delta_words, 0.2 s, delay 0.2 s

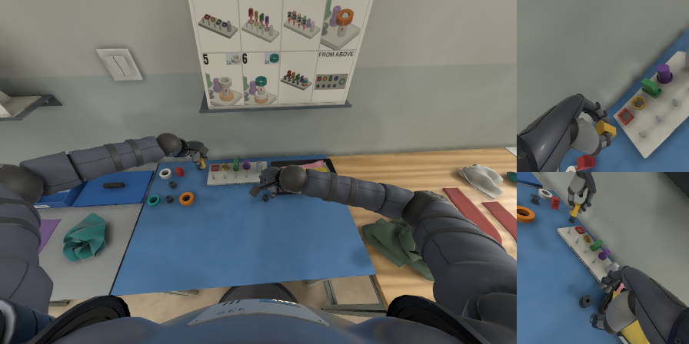R 38 560 353, 0 100 0, -37 0 93, 48, tips 15 15 124, 24 78 126, 6 78 125, -10 40 66, -21 39 60. L -247 560 494, 0 100 1, -14 1 -99, 16, tips 15 -31 124, 24 -61 125, 6 -63 126, -10 -43 56, -22 -42 51. Base. Head 0 52. Camera 657, 0 79 62, 100 0 0

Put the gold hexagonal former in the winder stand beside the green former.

R right 0t500500500i500500500m500500500r500500500l500500500 L right 57 down 2 away 18 ccw 2 close 15t500486496i499504499m500511496r500500500l500500500 B500500500 E500500
